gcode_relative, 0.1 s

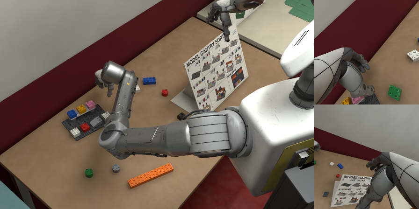R 560 -54 501, 0 0 -100, 100 0 0, 104, tips 9 -10 133, 25 112 135, 7 113 135, -11 113 131. L 767 321 99, 0 0 -100, -99 -13 0, 45, tips 14 -20 134, 26 -81 135, 7 -81 135, -11 -44 71. Base. Camera -386 624 1306, 61 -30 -74, -37 -93 7

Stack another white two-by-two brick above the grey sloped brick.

T2 G91 G1 X5.9 Y-21.1 Z-0.9 A0.1 B0.0 C-1.1 S45.1
